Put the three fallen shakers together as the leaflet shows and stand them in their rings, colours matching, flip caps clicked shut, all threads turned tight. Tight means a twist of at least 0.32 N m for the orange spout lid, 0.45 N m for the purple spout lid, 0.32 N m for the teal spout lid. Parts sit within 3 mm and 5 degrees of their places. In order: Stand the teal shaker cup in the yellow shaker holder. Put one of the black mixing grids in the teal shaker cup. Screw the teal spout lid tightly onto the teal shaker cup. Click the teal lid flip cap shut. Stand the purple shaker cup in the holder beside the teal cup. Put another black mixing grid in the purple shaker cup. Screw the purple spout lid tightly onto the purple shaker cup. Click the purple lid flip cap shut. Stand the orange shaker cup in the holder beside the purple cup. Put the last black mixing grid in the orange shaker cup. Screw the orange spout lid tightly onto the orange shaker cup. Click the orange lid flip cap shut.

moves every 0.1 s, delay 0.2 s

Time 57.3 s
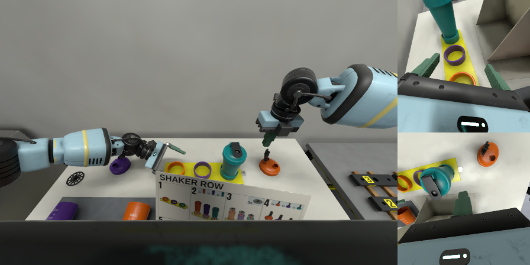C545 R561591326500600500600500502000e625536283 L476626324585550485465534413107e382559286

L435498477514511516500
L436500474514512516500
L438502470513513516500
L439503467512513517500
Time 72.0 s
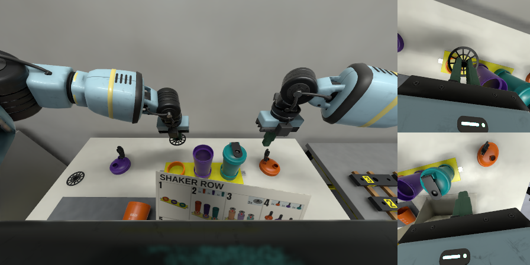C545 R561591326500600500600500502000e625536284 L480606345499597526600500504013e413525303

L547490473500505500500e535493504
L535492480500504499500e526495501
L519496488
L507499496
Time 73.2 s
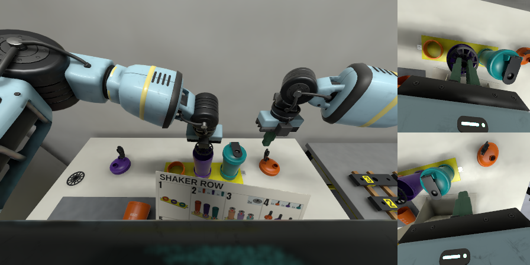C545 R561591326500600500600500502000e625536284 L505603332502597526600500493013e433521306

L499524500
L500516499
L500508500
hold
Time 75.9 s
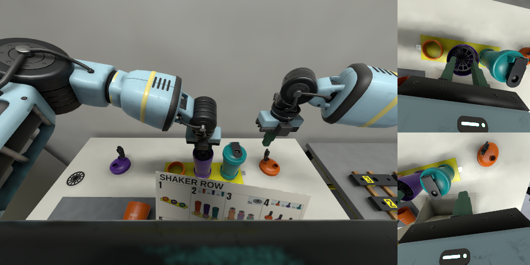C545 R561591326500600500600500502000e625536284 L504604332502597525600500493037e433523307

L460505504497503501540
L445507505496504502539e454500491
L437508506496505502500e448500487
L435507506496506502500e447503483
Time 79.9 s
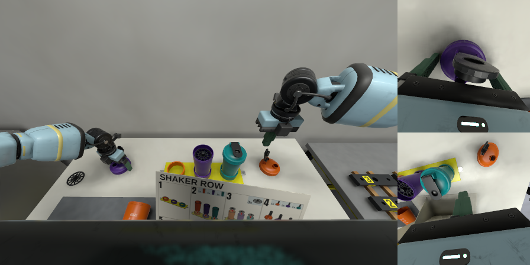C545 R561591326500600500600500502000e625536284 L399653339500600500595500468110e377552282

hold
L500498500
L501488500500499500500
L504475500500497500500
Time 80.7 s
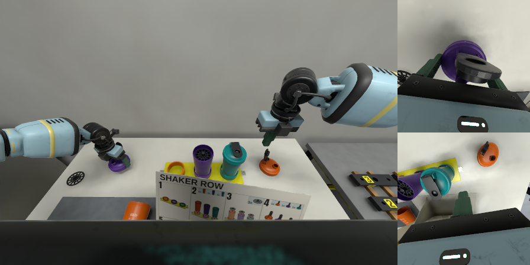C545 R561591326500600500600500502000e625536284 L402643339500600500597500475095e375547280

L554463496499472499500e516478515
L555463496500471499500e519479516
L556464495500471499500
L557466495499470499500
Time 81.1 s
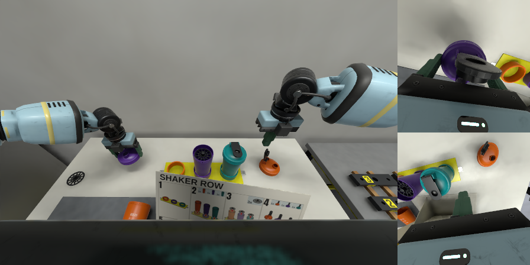C545 R561591326500600500600500502000e625536284 L423626338500600500599500513095e379538284

L558471495499470499500
L561476495500470500500e537482523
L563481495500470500500e543484523
L565486495499470499500e547488522
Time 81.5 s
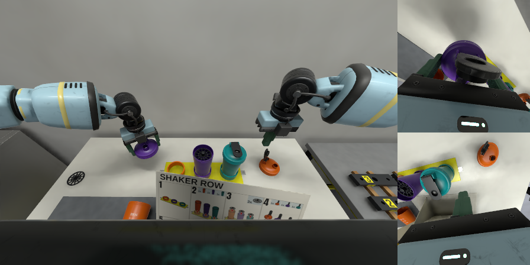C545 R561591326500600500600500502000e625536284 L447611336500600500584500555095e390531293

L566491495500470499500e551491519
L565497494500471499500e553496518
L564497495500472499500e554497514
L560498495500473499500
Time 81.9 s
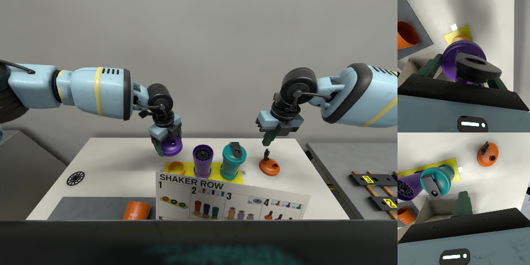C545 R561591326500600500600500502000e625536284 L475605334500600500552500585095e410525302

L548497496500479499500
L533498497500486499500
L516500499500492499500
L504500500
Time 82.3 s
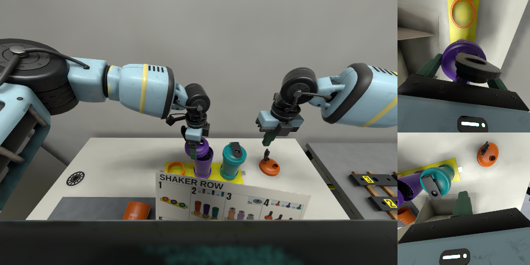C545 R561591326500600500600500502000e625536284 L500604332500600500517500599095e432524307

L499500500
hold
hold
hold
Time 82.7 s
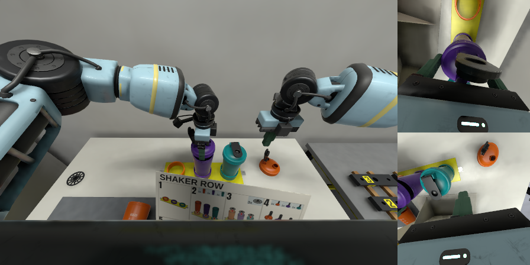C545 R561591326500600500600500502000e625536284 L504604332501600500510500600095e435524307

L500509499500500501500
L501517497
L501517497
L501512498
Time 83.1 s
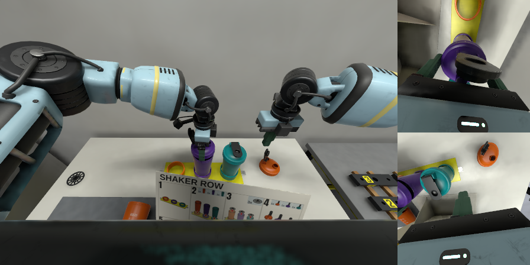C545 R561591326500600500600500502000e625536284 L504606331500600499510501600095e436525307

L500511499
L500510500
L500506501
L500502500
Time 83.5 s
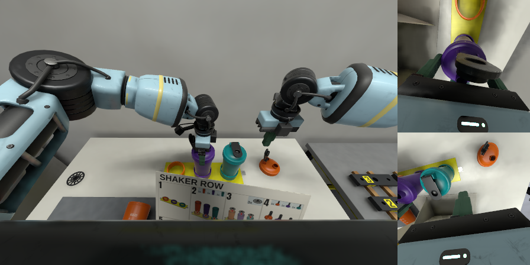C545 R561591326500600500600500502000e625536284 L504612331500600500510500600095e437528308

hold
hold
L500505501500503500500
L501508501500508500500
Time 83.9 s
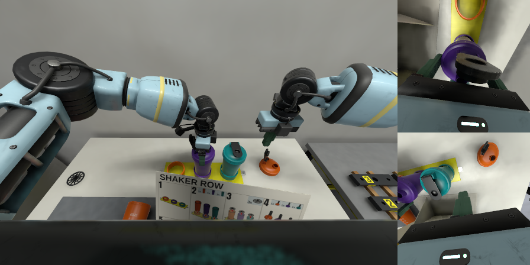C545 R561591326500600500600500502000e625536284 L504612331500600500510501600095e437529308

L500509501501519500500
L500509501501531500500
L499509501501543500500
L499509501501552500500
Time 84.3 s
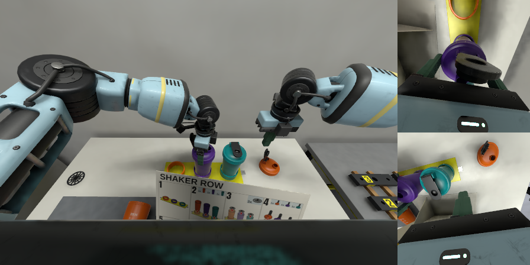C545 R561591326500600500600500502000e625536284 L505613331499600499529501596095e438530309

L499509501500556500500
L499509500500556500500
L499509500501556500500
L499509500500556500500
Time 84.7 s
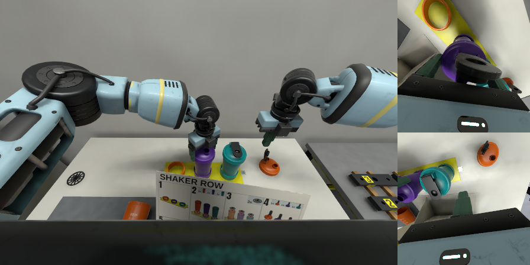C545 R561591326500600500600500502000e625536284 L505613331499600499587501550095e437533309

L500509501500556501500e500506501
L499509500500556501500e500505501
L499509500500556500500
L499509500500556501500
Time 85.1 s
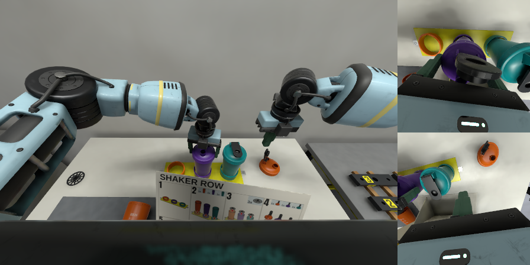C545 R561591326500600500600500502000e625536284 L505613331499600500596501471095e436535309

L499509500500556501500
L499509500500556501500
L499509500500556501500
L499509500500556501500
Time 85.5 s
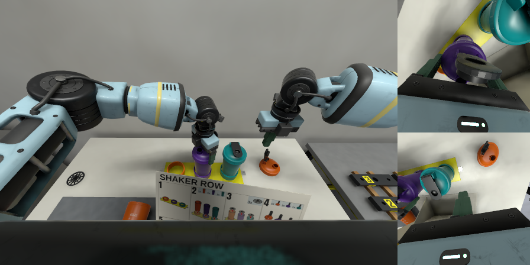C545 R561591326500600500600500502000e625536284 L505613331500600500544500410095e435536309

L499509500501556501500
L499509500501556501500e500504500
L499509500501556501500
L499509500501556501500
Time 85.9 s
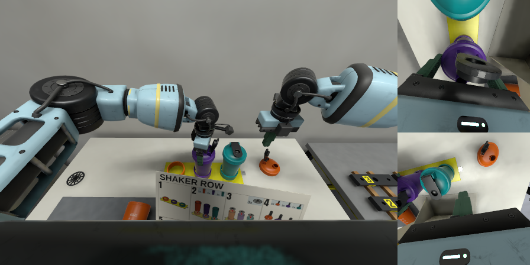C545 R561591326500600500600500502000e625536284 L505613331500600500464500407095e434539310

L498509500501555501500
L498509500501556501500
L498509500501556501500
L499509500501556501500
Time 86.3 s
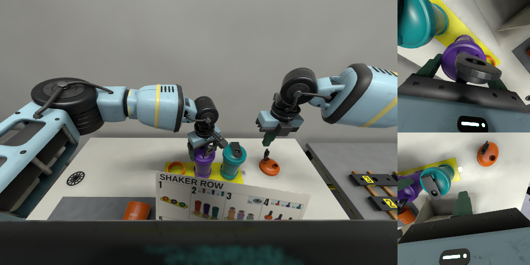C545 R561591326500600500600500502000e625536284 L505613331500600500407500463095e434540310

L499509500500556501500
L498508500500555501500
L498508500500548501500e500503500
L498508500500539501500e501501500
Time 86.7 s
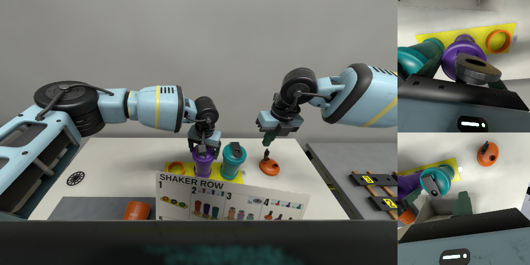C545 R561591326500600500600500502000e625536284 L505613331500600500409500542095e433541310

L498505500500524501500
L498501500500511501500
L498498500500501501500
L499495500501492500500
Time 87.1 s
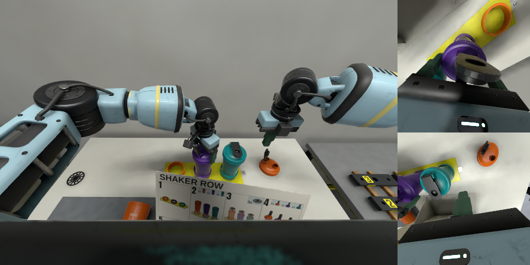C545 R561591326500600500600500502000e625536284 L505613331501600499439501579095e433541310

L500495500501479500500
L500498500500467500500
L500500500499455499500
L500500500500446499500
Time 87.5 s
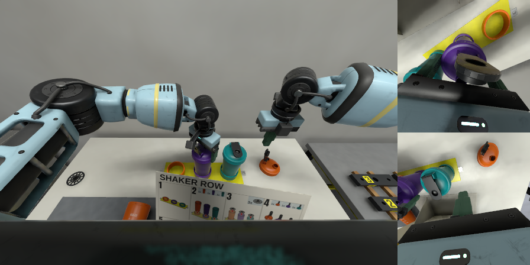C545 R561591326500600500600500502000e625536284 L505612331500600500424499565095e433540310

L500500500500442499500
L500500500500442499500e502494499
L500500500500441499500
L500500500500441500500
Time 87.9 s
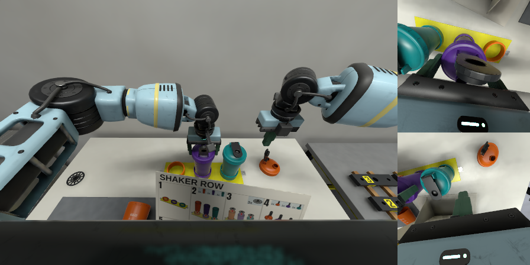C545 R561591326500600500600500502000e625536283 L505612331500600500400500490095e433540309

L500502499499441499500
L500501500500441499500
L500500500500441499500e502494500
L501500499500442499500
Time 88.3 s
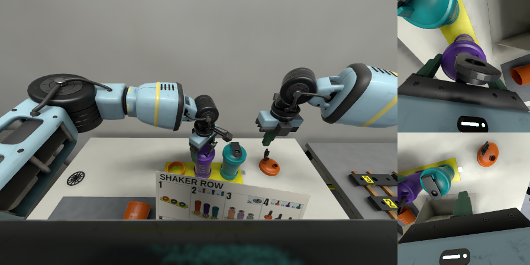C545 R561591326500600500600500502000e625536284 L505612331500600501444500417095e434538309

L500500499500442500500
L500500500500441500500
L500500500500441499500e503493499
L500500500500442499500
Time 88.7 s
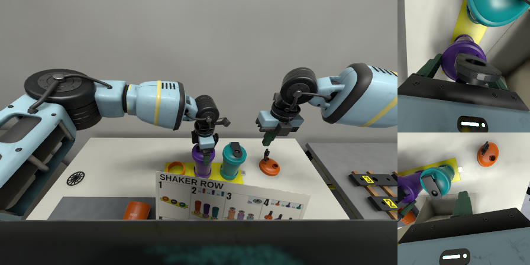C545 R561591326500600500600500502000e625536284 L505612331499600501528501404095e435536309

L500499500500442499500
L500500500500441499500
L500500500500441500500
L500500500500441500500e504492499
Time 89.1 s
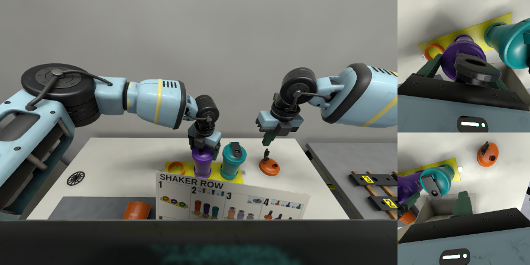C545 R561591326500600500600500502000e625536284 L505612331500600500592501460095e436533309

L500500500500442499500
L500500500500442499500
L500500500500441500500e505491498
L500499500500442500500
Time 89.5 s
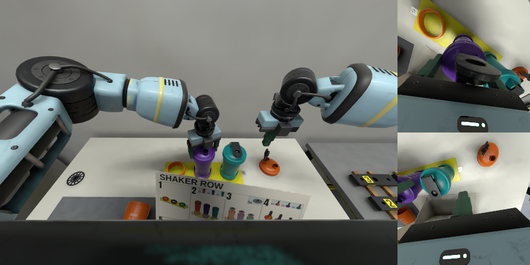C545 R561591326500600500600500502000e625536284 L505612331500600500589500545095e437530308

L500499500500450499500
L500501500500460499500
L500504500500473500500
L500508500500486500500
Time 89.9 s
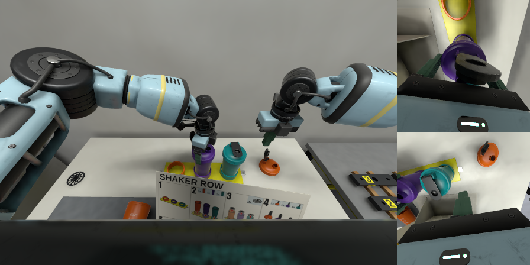C545 R561591326500600500600500502000e625536284 L505612331500600500530500595095e438527308

L500509500500497500500
L500509500500506500500
L500510500500519500500
L499510499500533500500
